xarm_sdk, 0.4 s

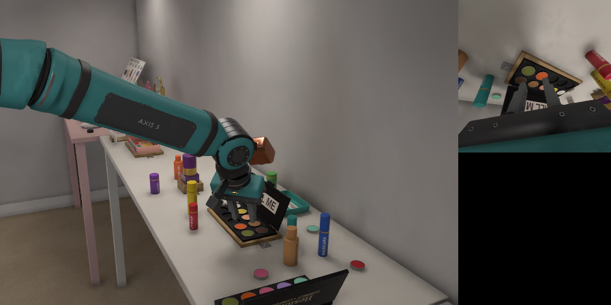R 706 -29 61, 39 19 -90, -44 90 0, 32. Camera 79 -654 492, 65 70 -30, 73 -68 0
arm.set_servo_cartesian([706.4, -29.1, 61.1, -180.0, 26.0, -153.6])
arm.set_gripper_position(248)

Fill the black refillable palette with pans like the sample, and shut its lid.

arm.set_servo_cartesian([652.1, -115.1, 71.6, -180.0, 27.6, -143.6])
arm.set_gripper_position(356)
